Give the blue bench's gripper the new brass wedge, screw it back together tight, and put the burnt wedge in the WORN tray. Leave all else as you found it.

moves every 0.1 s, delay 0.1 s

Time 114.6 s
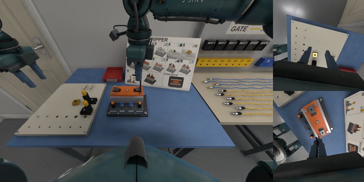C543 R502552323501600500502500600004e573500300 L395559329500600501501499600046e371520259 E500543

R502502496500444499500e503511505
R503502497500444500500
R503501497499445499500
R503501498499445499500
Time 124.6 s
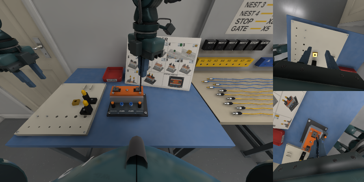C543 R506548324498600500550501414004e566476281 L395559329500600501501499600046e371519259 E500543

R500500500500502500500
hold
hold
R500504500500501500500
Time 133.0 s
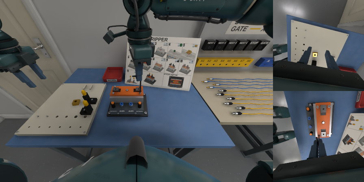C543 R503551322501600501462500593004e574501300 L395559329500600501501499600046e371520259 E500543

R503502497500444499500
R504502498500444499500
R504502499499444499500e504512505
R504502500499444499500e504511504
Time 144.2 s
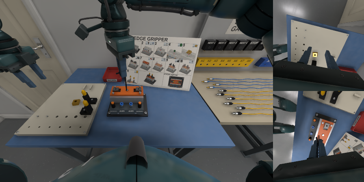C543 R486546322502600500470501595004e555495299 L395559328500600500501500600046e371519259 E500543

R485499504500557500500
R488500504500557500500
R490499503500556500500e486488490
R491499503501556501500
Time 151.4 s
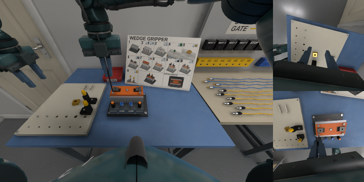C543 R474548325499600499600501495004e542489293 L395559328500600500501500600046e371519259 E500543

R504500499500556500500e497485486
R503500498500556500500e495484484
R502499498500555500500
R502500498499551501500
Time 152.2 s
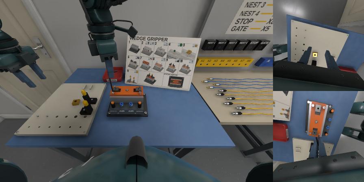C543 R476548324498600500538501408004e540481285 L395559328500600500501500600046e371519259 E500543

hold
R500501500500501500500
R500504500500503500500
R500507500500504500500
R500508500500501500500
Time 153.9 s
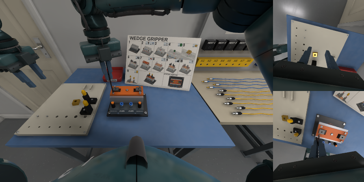C543 R473551325501600499576500565004e542495298 L395559328500600501501499600046e371519259 E500543

R498501497500444500500
R499501496500444500500
R500501496499444500500
R501501496499444500500e504508505
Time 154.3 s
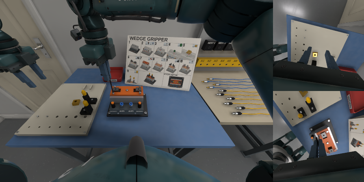C543 R472551323502600500502500600004e543500301 L395559328500600501501499600046e371520259 E500543

R501501497499444500500
R502501497500444500500
R503501497500444500500
R503501498499444500500
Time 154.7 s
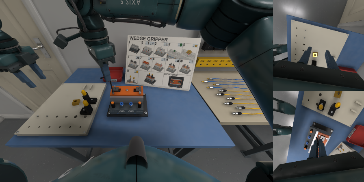C543 R473551322501600502427500569004e545503303 L395559328500600501501499600046e371519259 E500543

R503501499499444499500
R503501499500444499500
R504501500500444500500e506509505
R504501501499445500500e506507504
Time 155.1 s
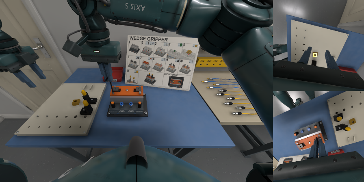C543 R474551321501600502400501492004e547507305 L395559328500600501501499600046e371519259 E500543

R503501502499445500500
R503501502500444499500
R502500502500452500500
R501495501500490500500
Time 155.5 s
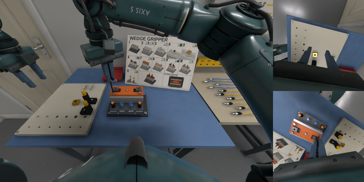C543 R476551322499600502438501421004e548511307 L395559328500600501501499600046e371519259 E500543

R499490498500532500500
R497491497500552500500
R497496498500555500500
R497499500500555500500e496488494
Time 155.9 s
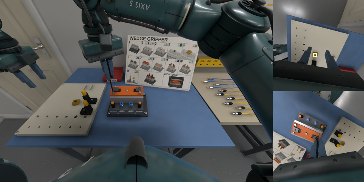C543 R475548321500600502410501456004e547507305 L395559328500600501501499600046e371519259 E500543

R496500500500555501500
R496500500500556501500
R497500501500556501500
R497500502500555501500e495489493
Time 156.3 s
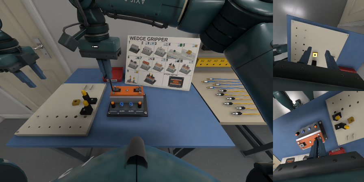C543 R473548321501600501407500537004e545503303 L395559328500600501501499600046e371519259 E500543

R497500502500555500500
R498500502500555500500
R499500503500555501500
R499499504500555501500
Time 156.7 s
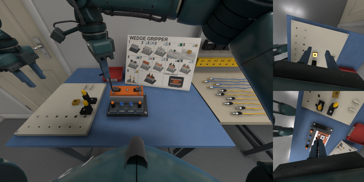C543 R472548322502600501465500594004e543499300 L395559328500600501501499600046e371519259 E500543

R500500504499556500500
R500500503500556500500e497489493
R501500503500555500500
R502499503500555500500
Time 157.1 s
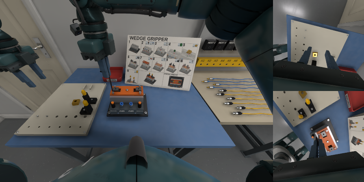C543 R472548324502600499546500589004e542495297 L395559328500600501501499600046e371519259 E500543

R503500503500555501500
R503500502500555501500e501487490
R503500501500555500500
R503500500500556500500
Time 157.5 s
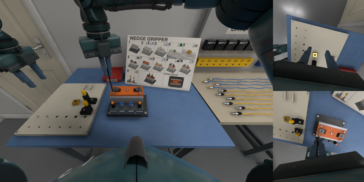C543 R474548325500600498597501526004e542490294 L395559328500600500501500600046e371519259 E500543

R504500500500556500500
R504499499500555500500
R503500498499555500500
R503500498500555500500
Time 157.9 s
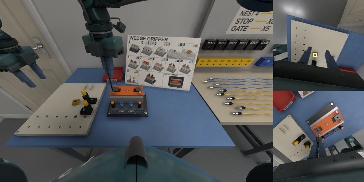C543 R475548325499600499584500446004e541485289 L395559328500600500501500600046e371519259 E500543

R503500498500552500500e494486483
R501500498500532500500
R500500499500511500500
hold
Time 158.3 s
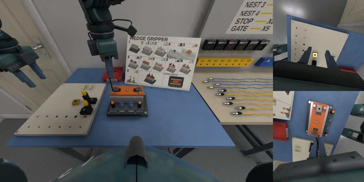C543 R476548324499600500539500408004e539481284 L395559328500600501501499600046e371519259 E500543

hold
R500503500500505501500
R500506500500509501500
R500508500500504501500
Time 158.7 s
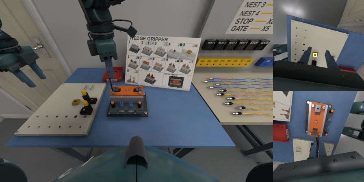C543 R476549324498600500533501406004e540481284 L395559328500600501501499600046e371519259 E500543

R500507500500495500500
R499505501500474500500
R498504502500454499500
R498504503499445499500
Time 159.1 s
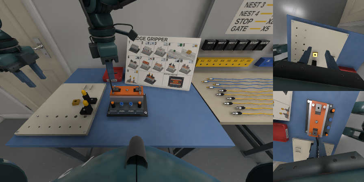C543 R476550325497600500554501416004e541483288 L395559329500600501501499600046e371519259 E500543

R497504502499444499500
R497504501500444500500
R496501501500443500500e501512511
R496501500500443500500e500511509
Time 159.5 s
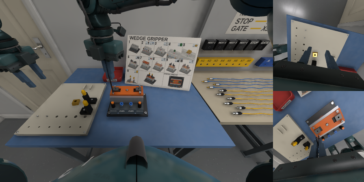C543 R475551325499600498599500484004e542490294 L395559328500600500501500600046e371519259 E500543

R497501499500444500500
R497501498500444500500
R497501498500444500500
R498501497499444500500
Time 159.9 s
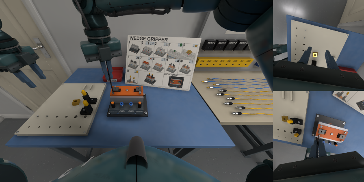C543 R473551325501600499577500564004e542495297 L395559328500600500501500600046e371519259 E500543

R499501497499444500500
R500501496500444500500
R500501496500444500500e502507505
R501501496500445499500e502506504
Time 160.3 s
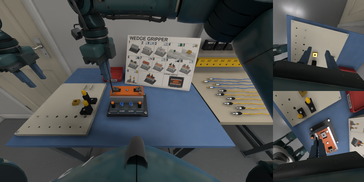C543 R472551323502600500504500600004e543499300 L395559328500600501501499600046e371519259 E500543

R502501497500445499500e503508505
R503501497499444499500
R503501498499444499500
R504501498500444499500
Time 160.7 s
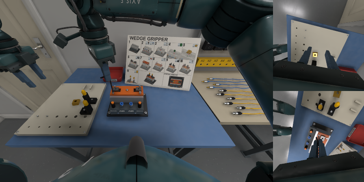C543 R473551322502600501428500570004e545503303 L395559328500600501501499600046e371519259 E500543

R504501499500444500500
R504501500500444500500
R504501501500444499500e505507504
R504501501500444499500
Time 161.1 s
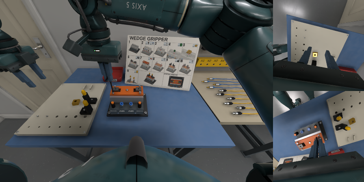C543 R474551321500600502400500493004e547507305 L395559328500600501501499600046e371519259 E500543

R503501502500444499500
R503500503500444499500
R502499503500452500500
R501494501500491500500
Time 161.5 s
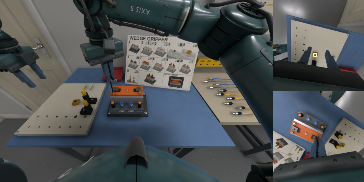C543 R476551322499600501438500421004e549511307 L395559328500600501501499600046e371519259 E500543

R499489498501533500500
R498491497501552500500
R497497498500555500500e496487494
R496500499499555501500
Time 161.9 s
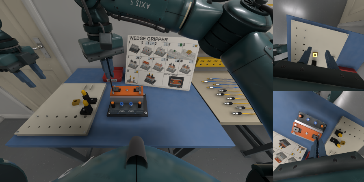C543 R475548322500600503410501457004e547506305 L395559328500600501501499600046e371519259 E500543

R496500499500555501500
R497500500500555500500
R496500501500555500500e494489493
R496500502500555501500e494489493
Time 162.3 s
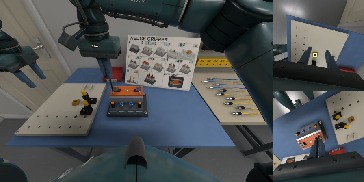C543 R474548321502600502407501537004e545502302 L395559328500600501501499600046e371519259 E500543

R497499502500556501500e495490494
R498500503500556501500
R499500503500555500500
R500500503500555500500
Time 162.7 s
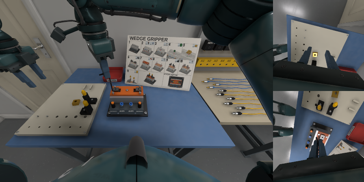C543 R473548323502600500466500594004e543499300 L395559328500600501501499600046e371519259 E500543

R500500504500555501500
R501500504500555501500e498490493
R501500503500555500500e497489492
R501499502500556500500
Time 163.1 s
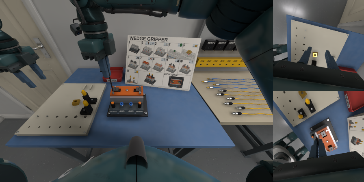C543 R473548324502600499546500589004e542495297 L395559328500600500501500600046e371519259 E500543

R502499502500556500500
R504500502500555500500
R504500502500555501500e502487490
R504500501500555501500
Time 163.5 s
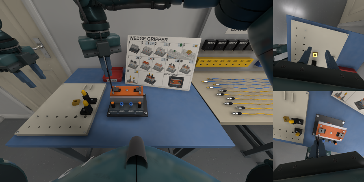C543 R474548325500600498597500525004e542490294 L395559328500600501501499600046e371520259 E500543

R504500500500555500500
R503500499499555500500
R502500498499555500500
R503500497500556500500
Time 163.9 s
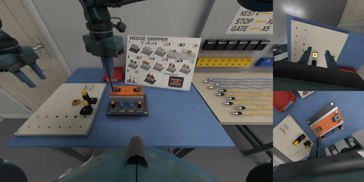C543 R475548325498600498584501445004e542485289 L395559328500600500501500600046e371519259 E500543

R503500497500552500500e494485483
R501499498500532500500
R500499500500511500500
hold
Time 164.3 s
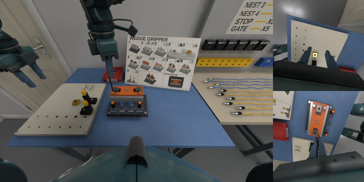C543 R476548324498600500538501407004e540481284 L395559329500600501501499600046e371519259 E500543

hold
R500504500500501500500
R500508500
R500510500500498500500
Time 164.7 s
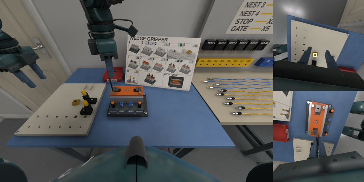C543 R476549324498600500537500407004e540481285 L395559328500600501501499600046e371519259 E500543

R500508500500493500500
R499504502500475500500
R498502503500455500500
R497502503500446500500
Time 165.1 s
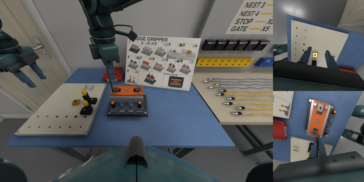C543 R476551325498600499560500420004e541484289 L395559329500600501501499600046e371519259 E500543

R497502502501444500500
R497502501501444500500
R497502501500444500500
R496502500500445500500e499512509
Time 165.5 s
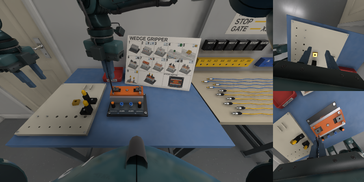C543 R474551325499600498599501490004e542491295 L395559328500600501501499600046e371519259 E500543

R496502499500445500500e498511507
R497501498500444500500e499511508
R497501498500444500500
R498501497500444500500
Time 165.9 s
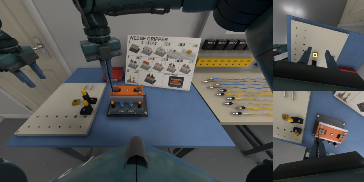C543 R473551325501600498575501566004e542495298 L395559328500600501501499600046e371519259 E500543

R499501497500444500500
R500501496500444500500
R500501496500444499500
R501501496500445499500e502508505
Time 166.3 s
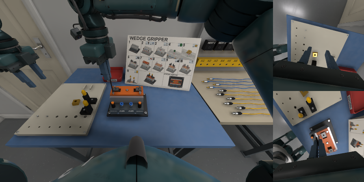C543 R472551323502600500501500600004e543499301 L395559328500600501501499600046e371519259 E500543

R502501497499445499500e503507505
R503501497499445499500
R503501498500445499500
R504501498500445499500
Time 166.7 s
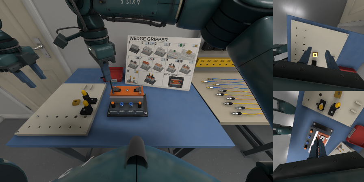C543 R473551322502600501427500568004e545503303 L395559328500600501501499600046e371520259 E500543

R504501499500445499500
R504501500500445499500
R504501501500445499500e506508504
R504501501500445500500e506507504
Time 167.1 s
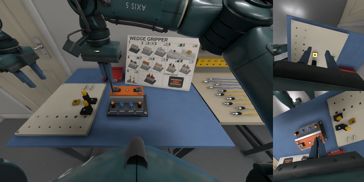C543 R474551321500600502400501492004e547507305 L395559328500600501501499600046e371520259 E500543

R504501502500445499500
R503501503500445499500
R502500503500452499500
R501495501500489500500
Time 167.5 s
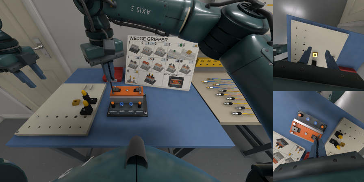C543 R476551322498600502437500422004e549511307 L395559328500600501501499600046e371520259 E500543

R499490499500528500500
R498491498501547500500
R497496497500550500500
R497499498499550500500e496489494
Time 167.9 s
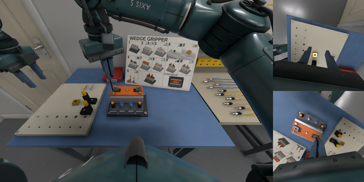C543 R475548322500600503412501452004e547507305 L395559328500600501501499600046e371520259 E500543

R497500499500551500500
R496500500500551501500
R496500501500550501500
R497500501500550500500
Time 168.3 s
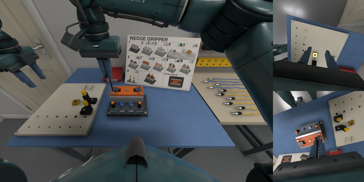C543 R474548321501600502403501526004e545503303 L395559328500600501501499600046e371519259 E500543

R497500501500551500500
R498500502500551501500e496490494
R499500503500547501500
R499500502500529500500
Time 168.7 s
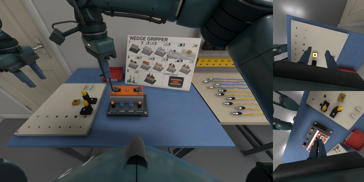C543 R473548322502600501448500585004e543499301 L395559328500600501501500600046e371519259 E500543

R499500500500510500500
R500500500
hold
hold
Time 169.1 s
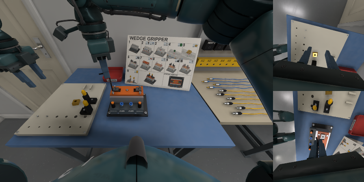C543 R473548322502600500463501593004e543499300 L395559328500600501501499600046e371519259 E500543

R500503500500497500500
R500506499500494500500
R500508499500493500500
R500507500500491499500
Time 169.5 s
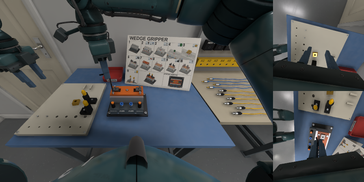C543 R473550322502600500458501591004e543500301 L395559328500600501501499600046e371519259 E500543

R501504499500473499500
R502501498500453500500
R504501498500443500500
R504501499500441500500e507507505
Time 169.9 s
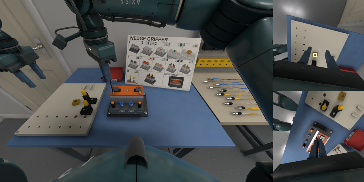C543 R473551322502600502419500559004e545504303 L395559328500600501501499600046e371519259 E500543

R504501499500441499500
R504500500500441499500
R504500501500441499500
R504500502500441499500
